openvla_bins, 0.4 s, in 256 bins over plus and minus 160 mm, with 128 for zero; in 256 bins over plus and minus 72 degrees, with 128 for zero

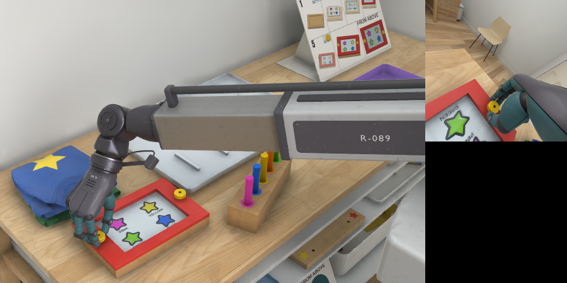R -229 187 1114, -1 83 56, -52 48 -71, 20, tips 15 29 122, 24 65 123, 7 65 123, -8 30 72, -17 30 63. Base. Camera 842, 3 -83 -56

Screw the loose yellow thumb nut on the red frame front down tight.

127 128 128 127 194 172 15 128 128 128 128 128 128 128 128 128 128 127 124 128 128 126 128 128 128
